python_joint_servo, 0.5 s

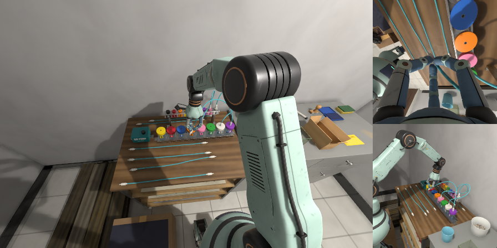R joints -11 35 88 5 64 58, 487 120 986, -22 6 -97, 62 -76 -19, 6, tips 0 -15 146, 9 1 143, -9 1 143. Torso joints 303. Base. Head -6 50. Camera 47 202 1552, 64 -7 -77, -11 -99 0
arm.servo_j([-0.189, 0.603, 1.529, 0.092, 1.115, 1.013])
arm.gripper.move(0.006)
arm.move_thumb(0.000, -0.015, 0.146)
arm.move_index(0.009, 0.001, 0.143)
arm.move_middle(-0.009, 0.001, 0.143)
torso.move(0.303)
base.move(0.000, 0.000, 0.000)
head.move(-0.105, 0.872)

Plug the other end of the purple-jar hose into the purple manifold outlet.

arm.servo_j([-0.303, 0.707, 1.131, -0.319, 1.266, 1.461])
arm.gripper.move(0.000)
arm.move_thumb(0.000, -0.013, 0.146)
arm.move_index(-0.007, -0.001, 0.134)
arm.move_middle(0.007, -0.002, 0.133)
